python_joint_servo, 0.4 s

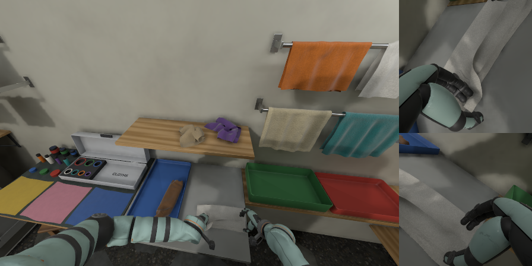R joints 0 17 -20 90 40 -43 20, 406 -144 39, 6 35 -94, 98 15 11, 46, tips 13 10 104, 18 68 105, 4 69 105. L joints 34 25 -78 89 27 -73 96, 357 40 22, -10 2 -99, -97 21 10, 26, tips 13 -20 104, 18 -59 105, 4 -59 105. Torso joints 402. Base. Head 9 36. Camera 84 13 770, 80 12 -59, 15 -99 0
right.servo_j([-0.005, 0.293, -0.356, 1.563, 0.694, -0.749, 0.349])
right.gripper.move(0.046)
right.move_thumb(0.013, 0.010, 0.104)
right.move_index(0.018, 0.068, 0.105)
right.move_middle(0.004, 0.069, 0.105)
left.servo_j([0.598, 0.431, -1.366, 1.558, 0.479, -1.266, 1.670])
left.gripper.move(0.026)
left.move_thumb(0.013, -0.020, 0.104)
left.move_index(0.018, -0.059, 0.105)
left.move_middle(0.004, -0.059, 0.105)
torso.move(0.402)
base.move(0.000, 0.000, 0.000)
head.move(0.149, 0.621)

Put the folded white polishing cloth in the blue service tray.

right.servo_j([0.021, 0.338, -0.362, 1.558, 0.814, -0.762, 0.345])
right.move_index(0.018, 0.069, 0.105)
left.servo_j([0.610, 0.364, -1.381, 1.517, 0.487, -1.308, 1.698])
left.gripper.move(0.027)
left.move_index(0.018, -0.058, 0.105)
head.move(0.149, 0.622)
